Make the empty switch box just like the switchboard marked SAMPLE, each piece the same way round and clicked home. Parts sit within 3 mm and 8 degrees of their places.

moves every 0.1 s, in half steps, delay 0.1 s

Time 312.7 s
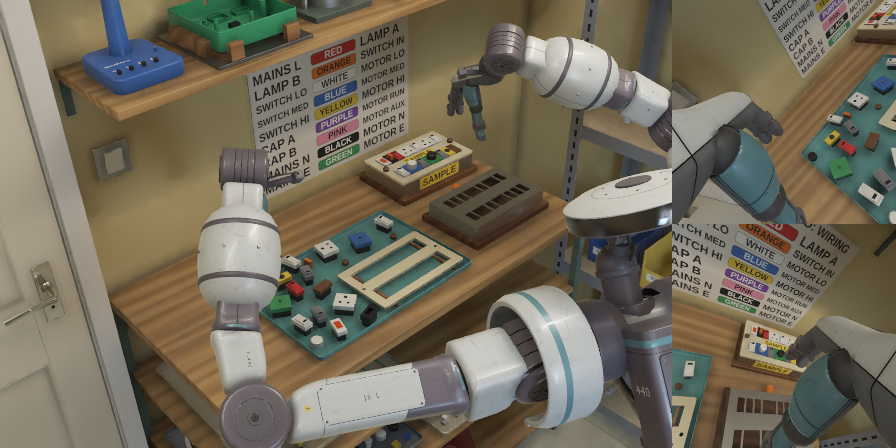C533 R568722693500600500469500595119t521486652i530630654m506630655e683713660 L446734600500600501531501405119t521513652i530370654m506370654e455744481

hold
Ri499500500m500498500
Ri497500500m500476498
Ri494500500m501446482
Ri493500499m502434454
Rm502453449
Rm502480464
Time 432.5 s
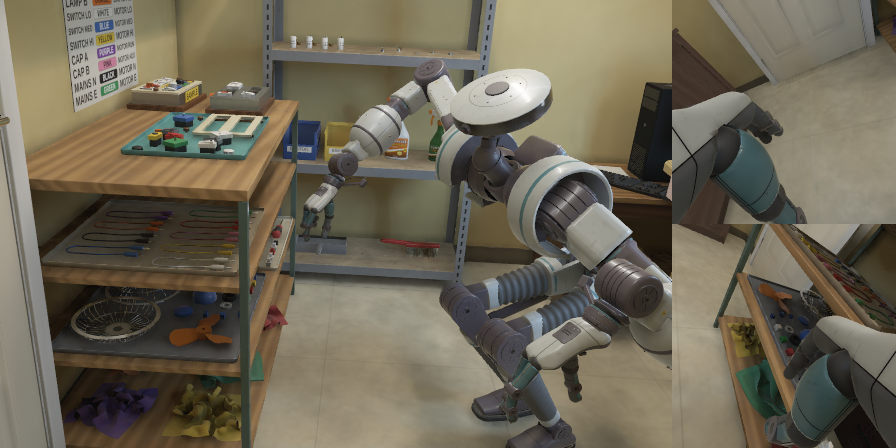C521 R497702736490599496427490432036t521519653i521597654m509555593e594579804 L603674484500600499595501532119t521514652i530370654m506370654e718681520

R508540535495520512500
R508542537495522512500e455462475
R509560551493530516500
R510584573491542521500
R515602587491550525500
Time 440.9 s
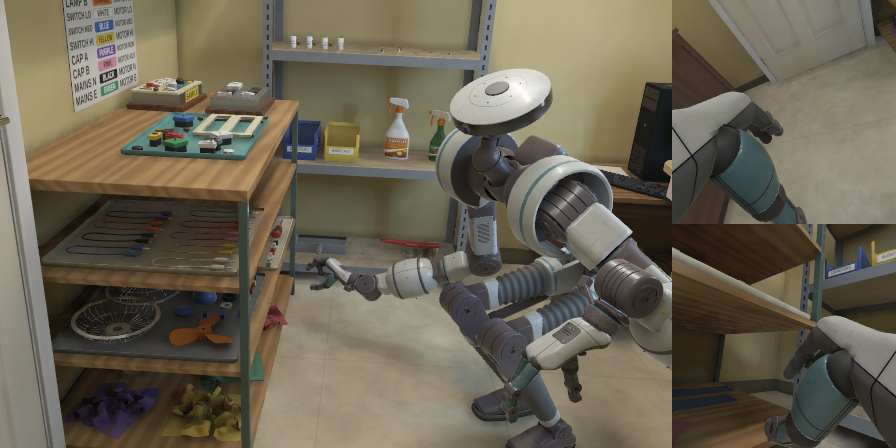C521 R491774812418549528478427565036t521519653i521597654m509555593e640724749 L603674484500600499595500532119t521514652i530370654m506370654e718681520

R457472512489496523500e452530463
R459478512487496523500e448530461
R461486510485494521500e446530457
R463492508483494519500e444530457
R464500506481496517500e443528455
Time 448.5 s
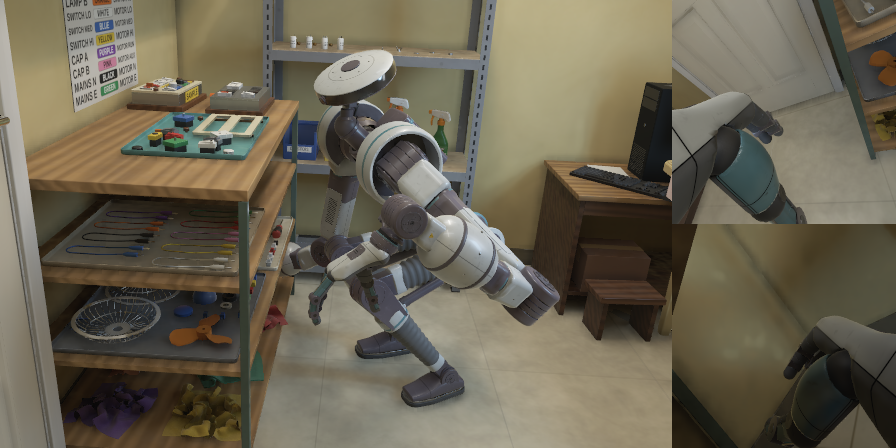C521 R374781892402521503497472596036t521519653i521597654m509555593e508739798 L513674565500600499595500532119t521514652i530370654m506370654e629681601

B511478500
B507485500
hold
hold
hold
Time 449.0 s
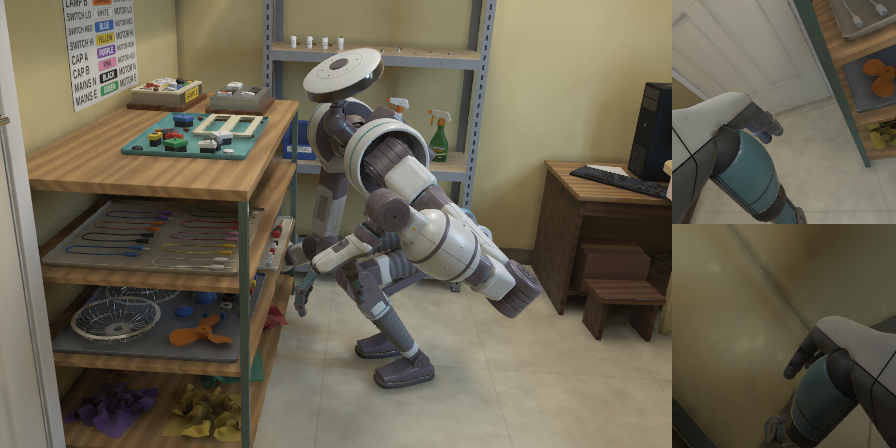C521 R369781897402521503497472596036t521519653i521597654m509555593e502739803 L508674570500600499595500532119t521514652i530370654m506370654e623681606

hold
hold
hold
hold
R502508500498500496500
R504518500494502494500
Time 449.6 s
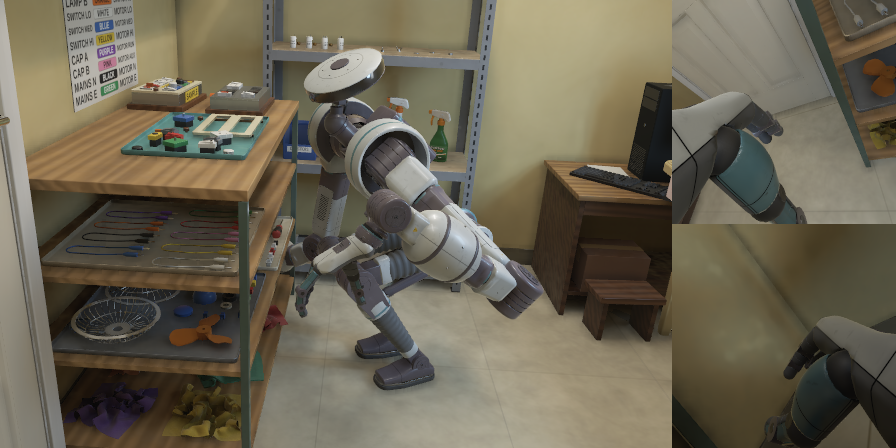C521 R369782897402522503497473596036t521519653i521597654m509555593e503739803 L508674570500600499595500532119t521514652i530370654m506370654e623681606

R506528500493502490500
R508534500491502487500
R510540503489502485500
R512542503487504483500
R512538501489504483500
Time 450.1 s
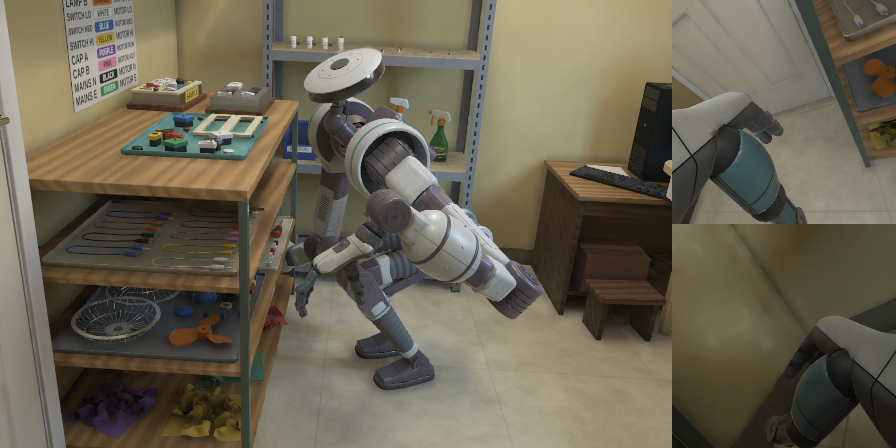C521 R371791898405533503497482598036t521519653i521597654m509555593e504739803 L508674570500600499595500532119t521514652i530370654m506370654e623681606

R512532499491502485500
R508524500493502490500
R506514502
R502506500
R502502500500500498500
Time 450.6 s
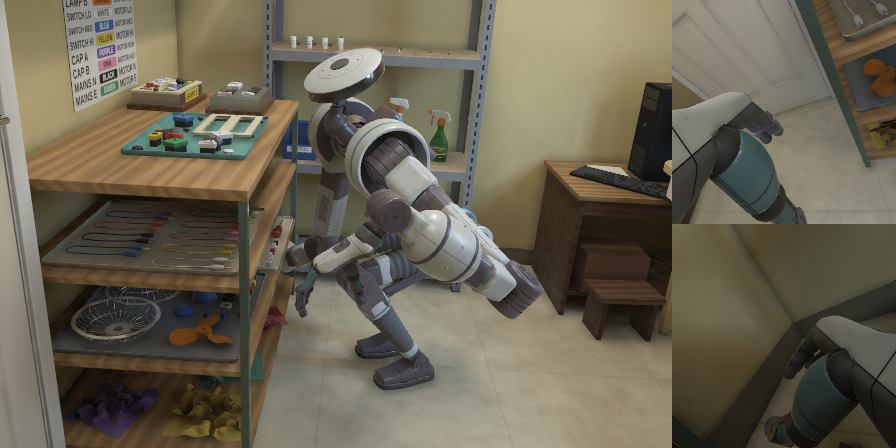C521 R373797898408539502497487599036t521519653i521597654m509555593e504739802 L508674570500600499595500532119t521514652i530370654m506370654e623681606

hold
hold
R504510500496502498500
R508520500492502494500
R512530501489504489500
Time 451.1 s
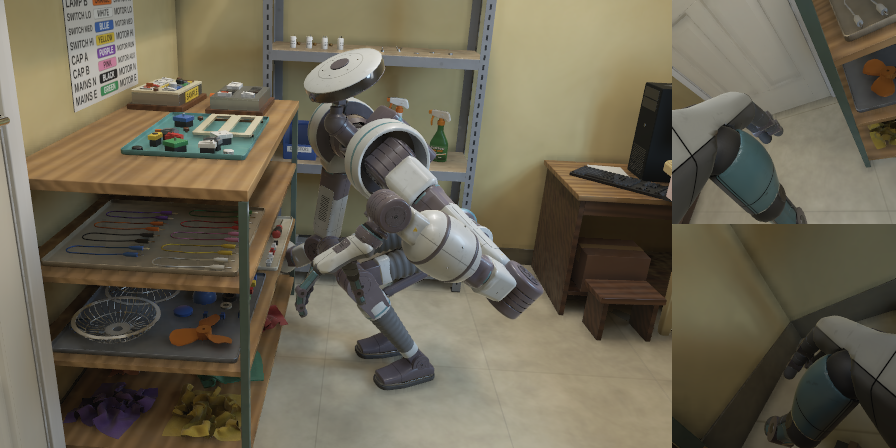C521 R374799897409542502498490599036t521519653i521597654m509555593e504739802 L508674570500600499595500532119t521514652i530370654m506370654e623681606

R514536501485504487500
R518542499481504485500
R520544499481504485500
R520542497483506485500
R518538493483506485500
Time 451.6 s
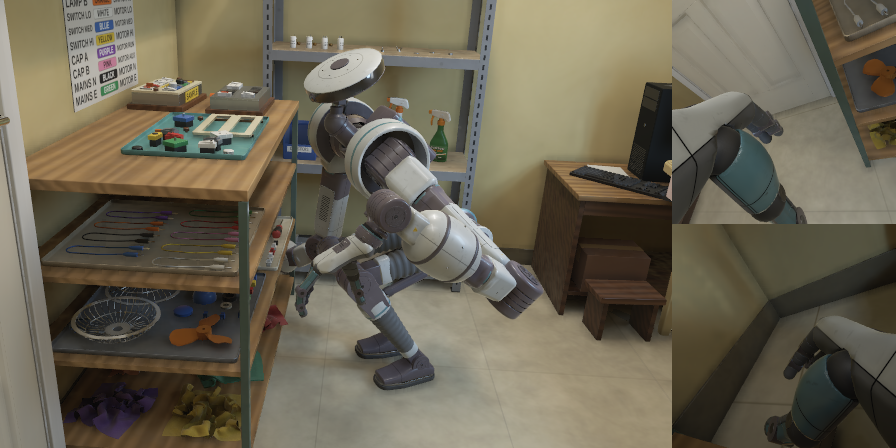C521 R379811897415553498502506600036t521519653i521597654m509555593e505739802 L508674570500600499595500532119t521514652i530370654m506370654e623681606

R512524495489502489500
hold
R500500502500500498500
R500500500
hold
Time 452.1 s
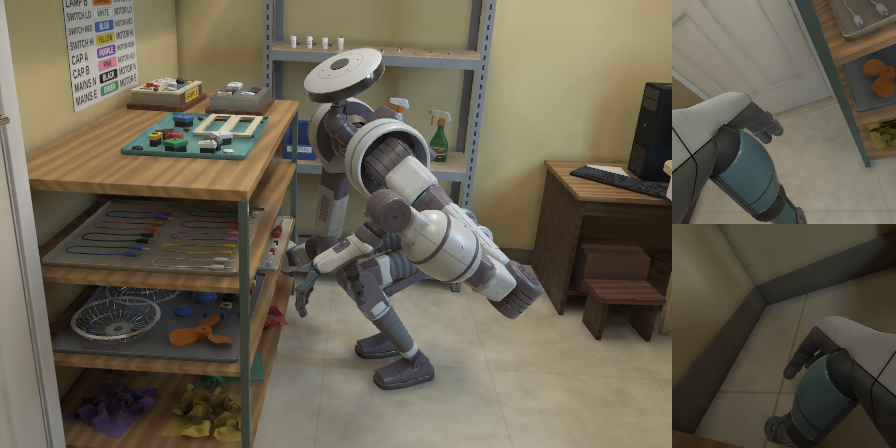C521 R380813897417556497503510599036t521519653i521597654m509555593e505739802 L508674570500600499595500532119t521514652i530370654m506370654e623681606

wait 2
R500502498500500498500
R500506498500500494500
R500508496500500492500
R500510496500498492500
R500510496500498492500
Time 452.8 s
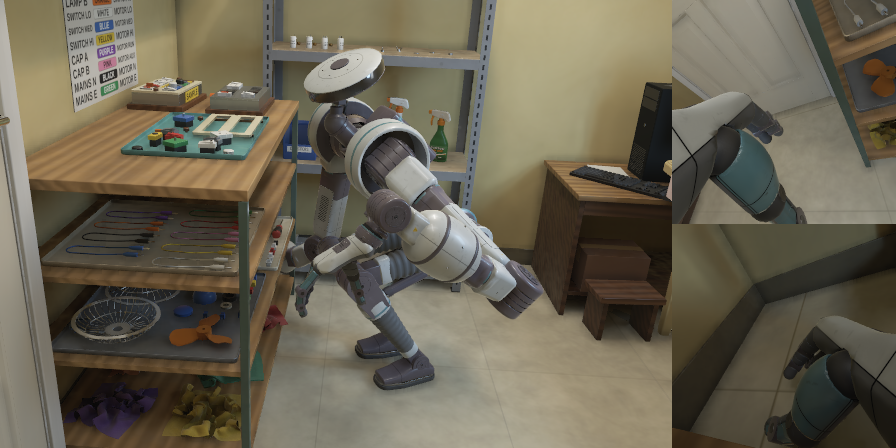C521 R381815896420560497503510599036t521519653i521597654m509555593e504739801 L508674570500600499595500532119t521514652i530370654m506370654e623681606

R500510496500500492500
R500510496499500490500
R500510496499500490500
R500510496501500490500
R502510494500500492500
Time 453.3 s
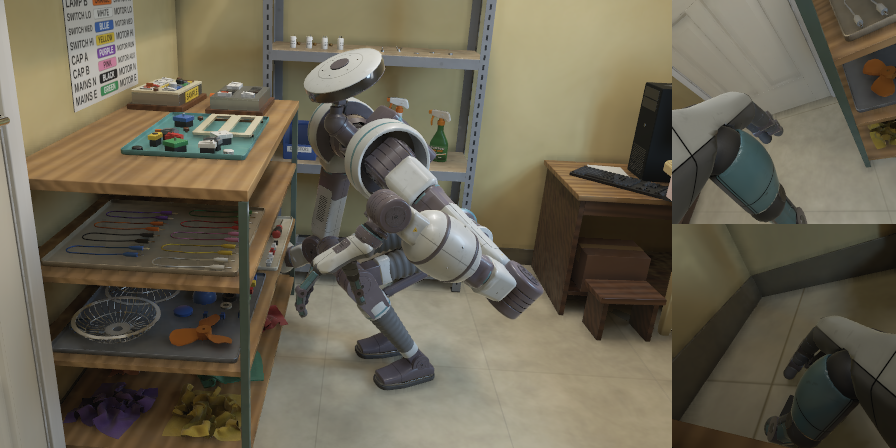C521 R381817895424565496503510599036t521519653i521597654m509555593e501739799 L508674570500600499595500532119t521514652i530370654m506370654e623681606

R502510496501498490500e498500502
R502510494501500490500t500499500e498500500
R502506496500500494500e496500496
R500500500500500500500
R498498500502500504500t499497500
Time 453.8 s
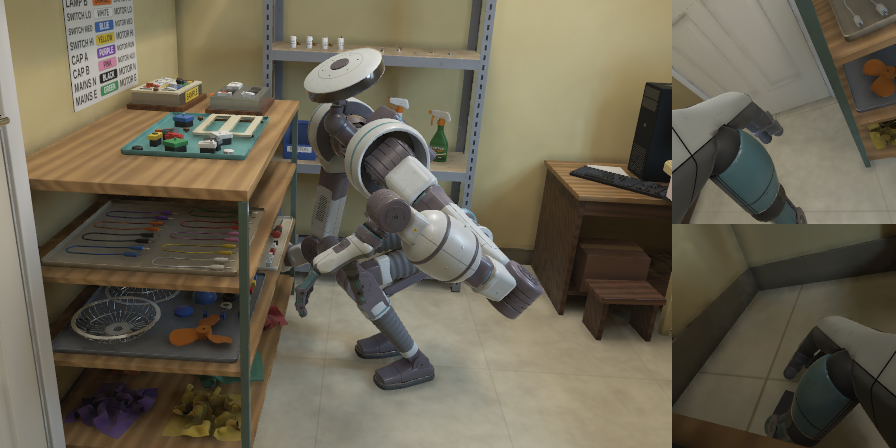C521 R382819895429570495503510599034t522521653i521597654m509555593e501739800 L508674570500600499595500531119t521514652i530370654m506370654e623681606

hold
R500500498
hold
hold
R502504498500502502500t500496500i500501500
R504506502498504504500t500492500i500505500
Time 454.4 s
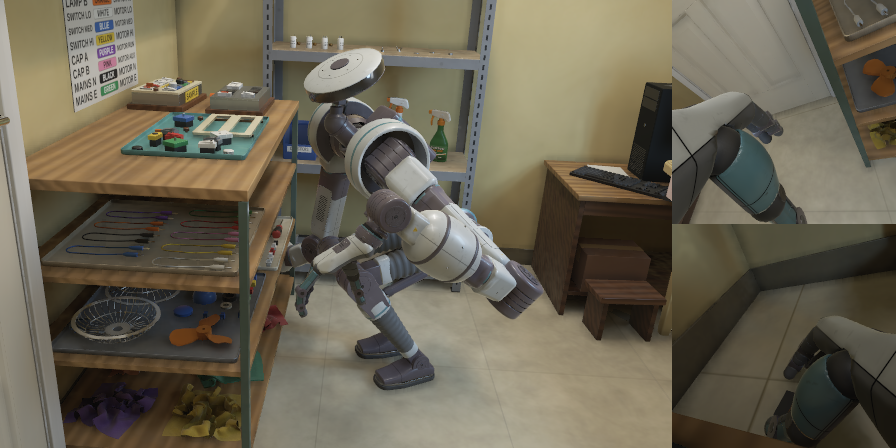C521 R381819895427568495503510599036t521519653i521597654m509555593e501739800 L508674570500600499595500532119t521514652i530370654m506370654e623681606

R506508504498504504500t500488500i500508500
R506508506498502504500t500485499i500510500
R504506504t500487499
hold
Rt500502500
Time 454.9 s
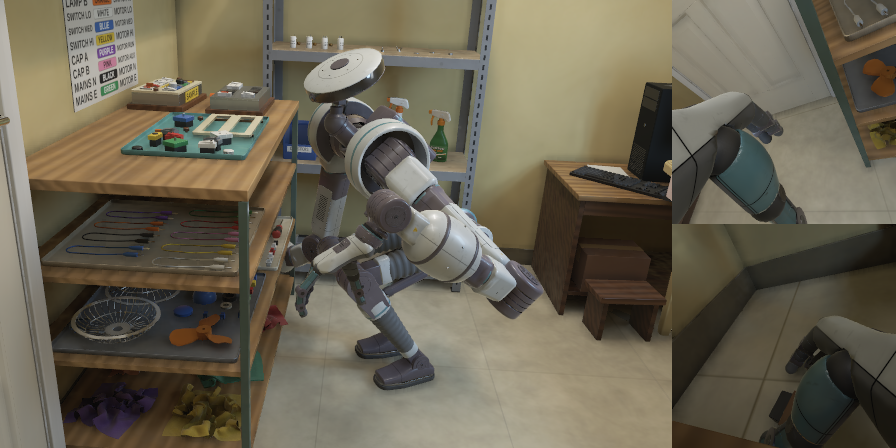C521 R382820896426567495504512599059t522501652i521608654m509555593e502739802 L508674570500600499595500532119t521514652i530370654m506370654e624681606

Rt500506501
Rt500507501
Rt500503500
Rt500501500
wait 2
R500502500502500498500
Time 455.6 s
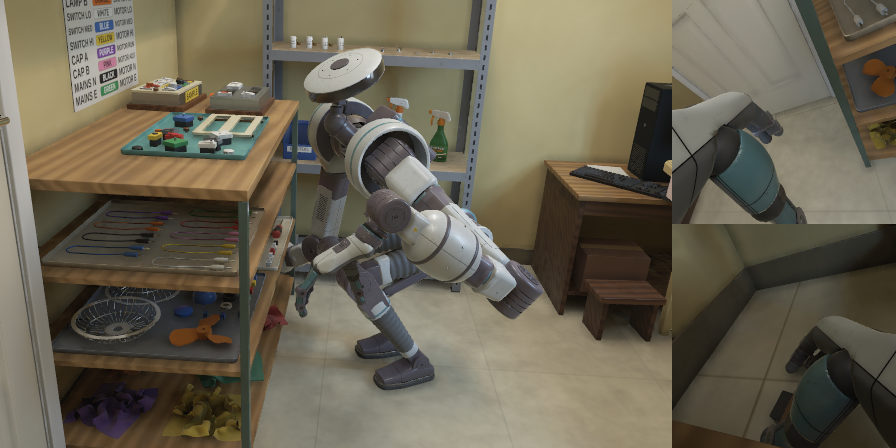C521 R382820896426567495504512599053t521508653i521608654m509555593e502739801 L508674570500600499595500532119t521514652i530370654m506370654e623681606

R500506498502500496500
R498508498502498494500
R500508500504498494500
R500508500504498494500
R500508496504500494500
